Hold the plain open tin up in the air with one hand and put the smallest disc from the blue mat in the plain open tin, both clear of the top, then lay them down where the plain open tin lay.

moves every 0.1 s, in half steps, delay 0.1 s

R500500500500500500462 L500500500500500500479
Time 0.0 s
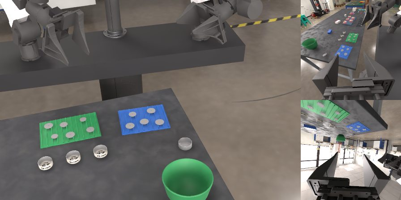C536 R445628477571537440562508578075 L519618493423541452445494583075

R503504497501498503500 L500504494495506496500
R510510495503494505500 L501512484487514487500
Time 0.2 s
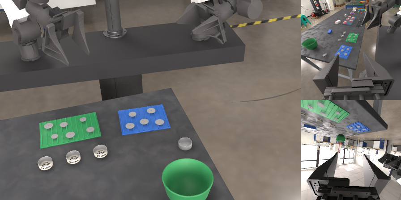C536 R445628477571537440562508578075 L519618493422541452445494584054

R520518490503488509500 L501522466473528474500
R533520484504480514500 L500534449454542460500
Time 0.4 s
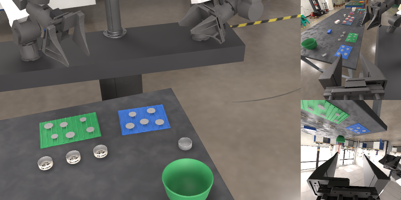C536 R446630477570540441561507579075 L519619491421542455449496586054

R543522479503474516500 L499544439440554446500
R550522477503470518500 L500552430432560439500
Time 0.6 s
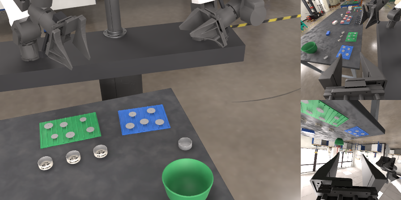C536 R448633475571545446558508581045 L519621487420544460459508591054

R552522475503466518500 L501556429427564435500
R554522476502466520500 L501558429425566433500
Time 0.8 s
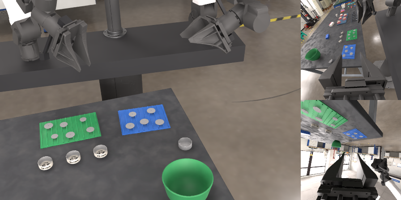C536 R451635473571550451552509585037 L519624481420549464474527593054

R552524477502466520500 L503562429425566433500
R551528481504466520500 L504564430428566432500
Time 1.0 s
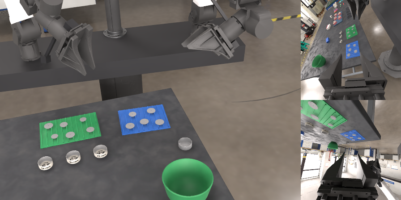C536 R455637471573554457545510589037 L518627476422554467493544589054

R546536484505466523500 L507566429428566432500
R542540487509466524500 L509566427430568432500
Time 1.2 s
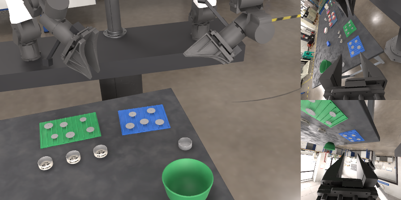C536 R460639468573558464537512592037 L518632469427561470519560577054

R540542488508466526500 L510566425430568432500
R539542490510466527500 L510566425432568433500
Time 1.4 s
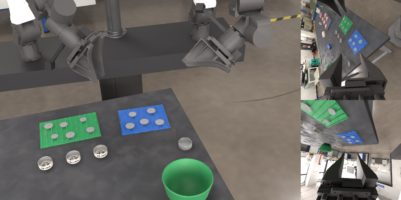C536 R463641467572562468531512594037 L517635464430565471534566567054

R537542491510466527500 L510566425432566433500
R534544492510466527500 L513564424432566433500
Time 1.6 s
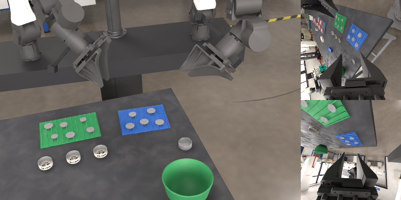C536 R467644465570566474524512596037 L517639459435570471553569549054

R532546492512466527500 L516562421432566433500
R532548494511466529500 L518560415429568434500
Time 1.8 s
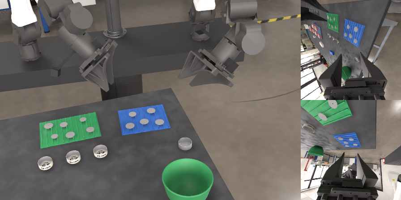C536 R470646463568570481517511598037 L517643454441574469568567530054

R530550493511466529500 L519558411429568434500
R529550495513466530500 L517556411429568434500
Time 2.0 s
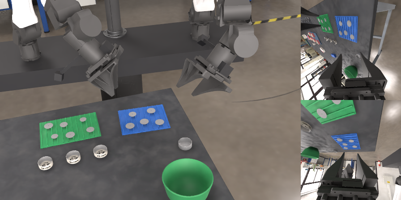C536 R473649461565575486509510599037 L517647449446577467580560509054

R527550496513466530500 L518556409430568432500
R527550496513466530500 L518554407428568432500
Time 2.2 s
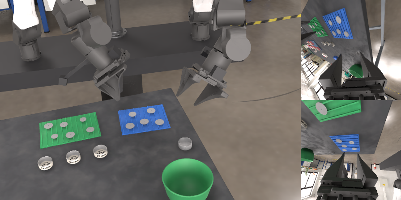C536 R477652459561579492501509600037 L517651444451579463587548488054

R521548501514468528500 L518548409430564437500
R513546504513470525500 L517542411435558441500
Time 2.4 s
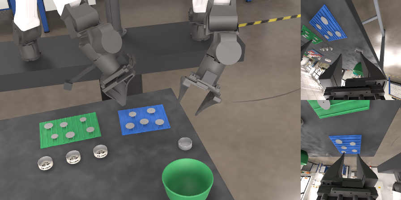C536 R480655457557582498494507600037 L517655439456580458589532468054

R506540506511476523500 L516536419444548452500
R504536508511482518500 L514532427458536463500
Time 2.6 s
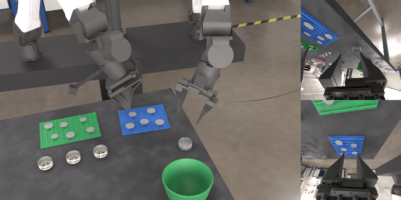C536 R482658457553585503488504599037 L517658434460579454587517454054

R502528507 L513524443468524475500
R497520508
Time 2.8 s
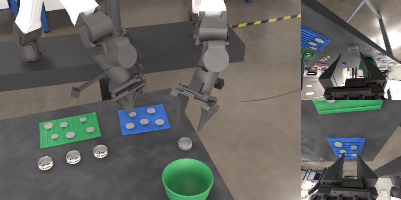C536 R483660457550586506484502599037 L518660430462578450584507447054

L507502473
R496506507503496503500
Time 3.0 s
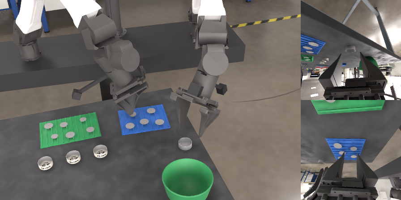C536 R482661457548587507484501599037 L518661428463577448583503444054

hold
R499502504502496501496 L503500491495502496494
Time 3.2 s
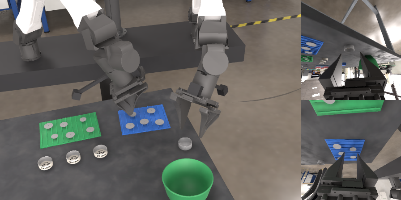C536 R482661457548587508483501599037 L518661427463577448583502444054

R503506505500496500500 L499504489496502494500
R510514508497494497500 L492510485494502494500
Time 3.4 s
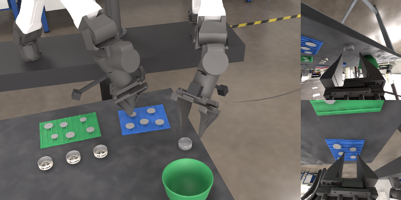C536 R482662457548587508483501599033 L518661427463577448583502444048

R514520509495492496500 L485516480494500494500
R518526508491492495500 L481522481
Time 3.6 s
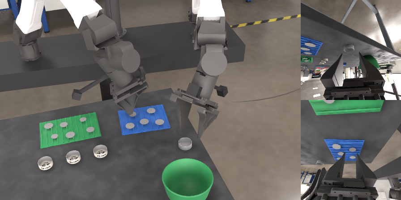C536 R482663459548588508482501598033 L517662427463577447582501443048

R518524502490492492500 L483526482495496496500
R516524497488492492500 L489526482
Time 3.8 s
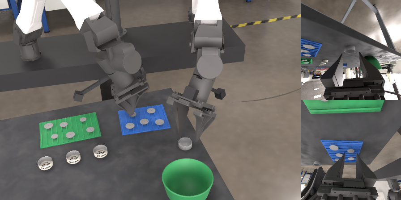C536 R483665460548587508480502598033 L515664426464577447582499443048

R513522492 L495524484
R511518491490494492500 L499520485
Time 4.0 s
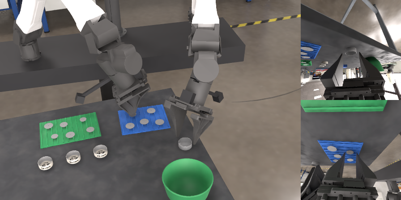C536 R483666460549587508479503598033 L515666426464577447582499443048

L500512487496496499500
R507508492
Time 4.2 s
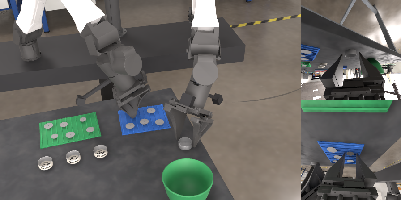C536 R484667460550586507478505597033 L515667425465577446583499444048

R507508492
L501500492498498499500
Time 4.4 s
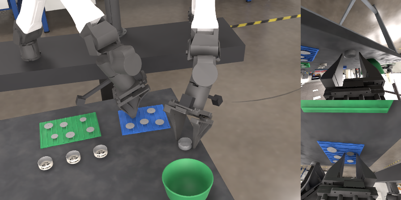C536 R484667460550586507478505597033 L515667425465577446583498444048

hold
hold
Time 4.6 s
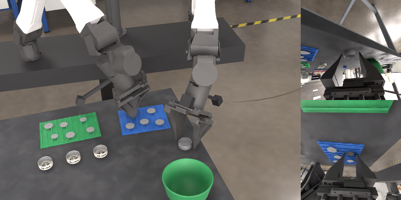C536 R484667460550586507478505597033 L515667424465577446583498444048

R507506492494498498500
R508504490496498499500 L500502500
hold
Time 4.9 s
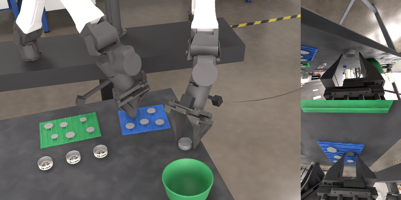C536 R484667460550586507478505597033 L515667424465576446583498444048

L502502501
hold
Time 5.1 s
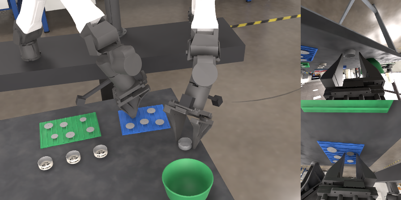C536 R484667460550586507478505597033 L515667424465577446583498444048

hold
hold
R508504490
R508504488
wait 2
R508504488 L500500500500500500500
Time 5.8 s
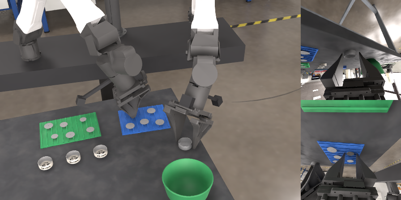C536 R484667460550587507478504597033 L515667424465577446583498444048

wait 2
R508496490492498497500 L500502500
R505492491
R505494491 L502502501
R507498492
R506504494
R504508493
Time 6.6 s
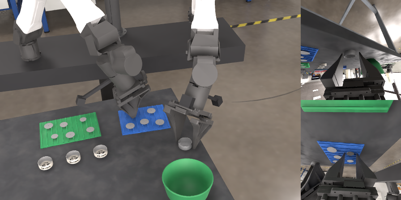C536 R484667460550587507478505597033 L515667425465577446583498444048

R504508493
R504508493
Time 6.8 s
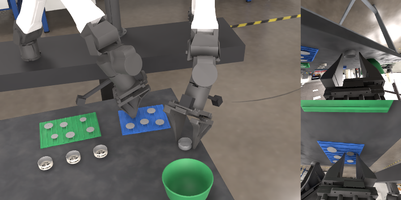C536 R484667460550587507478505597033 L515667425465577446583498444048

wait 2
R501496496497500503500
R499488497497502508500
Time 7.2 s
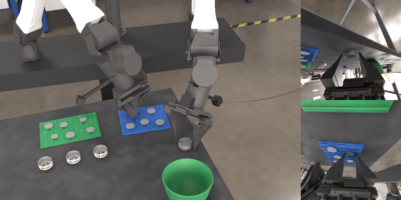C536 R484667460550586506478505597033 L515667425465577446583498444048

hold
R499494497
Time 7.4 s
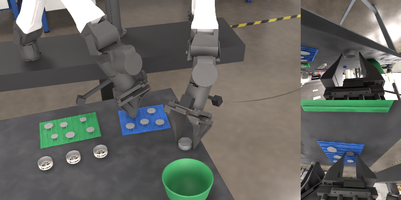C536 R485666459550587506478507597033 L515667425465577446583498444048

R496506499500502506500
R498514499499502504500
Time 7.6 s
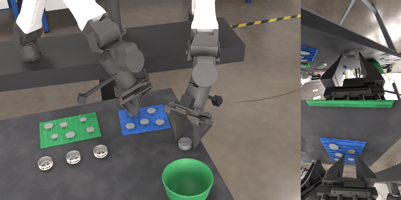C536 R485665459549587505478507597033 L515667425465577446583498444048

R498516499
R498516499
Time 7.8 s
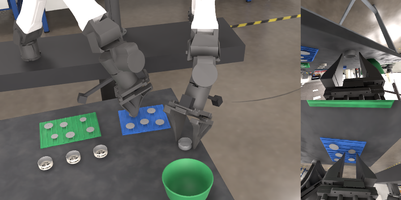C536 R485666459548588505478507597033 L515667425465577446583498444048

hold
hold
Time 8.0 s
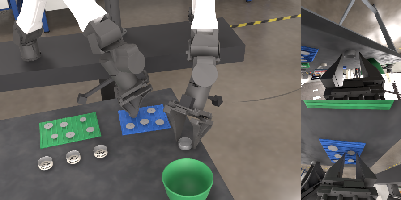C536 R484667459548588505478506597033 L515667425465577446583498444048

hold
R503508499
R503508497498502499497 L500500500500500500497
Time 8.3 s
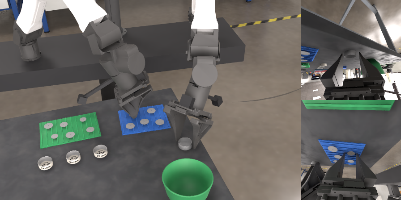C536 R484667459548588505478506597033 L515667425465577446583498444048

hold
R501508496498502499497 L500500500500500500497
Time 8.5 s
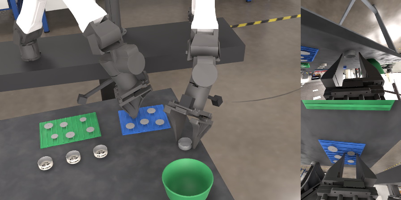C536 R484667460548588505478506597030 L515667425465577446583498444045

R501508496498502499497
L500500500500500500497
